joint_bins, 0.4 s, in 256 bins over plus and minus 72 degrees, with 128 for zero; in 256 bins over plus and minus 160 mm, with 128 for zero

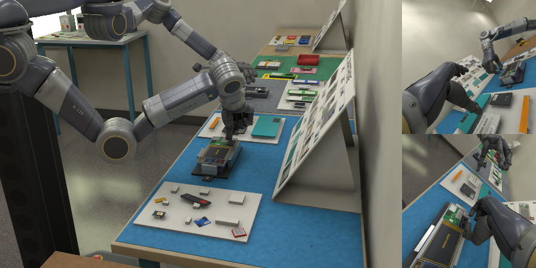R joints -23 47 -1 66 35 -95 -57, 501 97 52, 0 0 -100, 0 100 0, 8, tips 17 31 106, 18 63 108, 7 44 74, -10 40 66, -22 39 60. L joints 79 89 -128 79 -155 -64 -131, 476 304 117, 43 -64 -64, -36 53 -77, 96, tips 15 12 123, 21 -106 124, 4 -106 125, -13 -107 122, -28 -104 102. Torso joints 542. Base. Camera 749 -922 528, -29 87 -40, 95 30 -4

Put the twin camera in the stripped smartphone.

128 126 128 127 128 130 126 21 128 128 128 128 128 128 128 128 128 128 128 128 128 128 128 128 128 128 128 128 128 128 255 128 128 128 128 128 128 128 128 128 128 128 128 128 128 128 128 128 128 128
